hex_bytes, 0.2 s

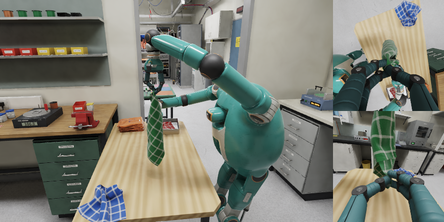R -80 422 1006, -6 24 -97, -98 -18 2, 0, tips 0 -3 142, 12 6 145, -12 6 144. L -59 194 884, 0 100 0, -96 0 28, 0, tips 0 1 140, 12 -9 145, -12 1 142. Base. Camera 668, -1 32 95, 100 2 0

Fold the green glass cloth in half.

80F80879582B72980BFFF80080080080080080080080080081C7E484180180099EFFF800800800800800800800800800800800800
